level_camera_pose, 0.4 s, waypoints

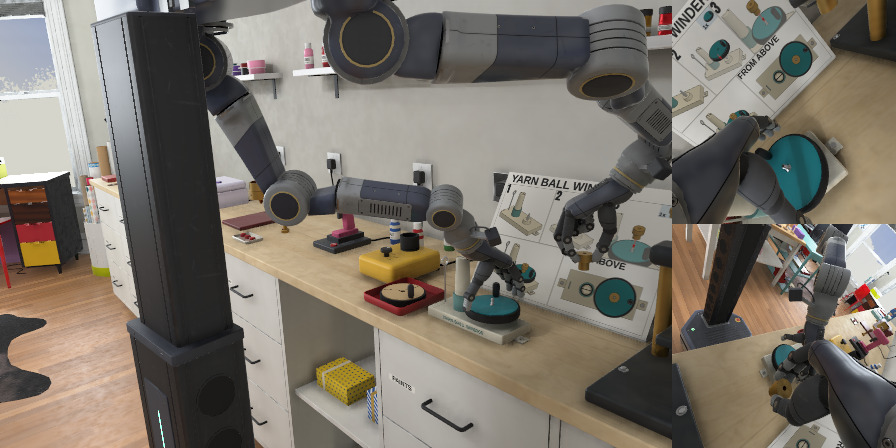R 424 330 908, 0 100 0, -94 0 33, 18, tips 15 31 124, 24 63 125, 6 66 125, -10 43 56, -22 42 51. L 294 456 1015, -2 100 -1, -90 -2 -44, 96, tips 15 21 118, 21 -115 119, 4 -115 120, -13 -115 117, -28 -112 96. Base. Camera 522, -2 26 97, 100 6 0
R606583477500600500406500533018t500500500i500500500m500500500r500500500l500500500 L573614504498600499410498456096t500500500i500500500m500500500r500500500l500500500 B500500500

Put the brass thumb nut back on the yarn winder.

R606583477500600500406500533003t501514496i499495499m500490496r500499500 L571593506498600499410497456096t499500500
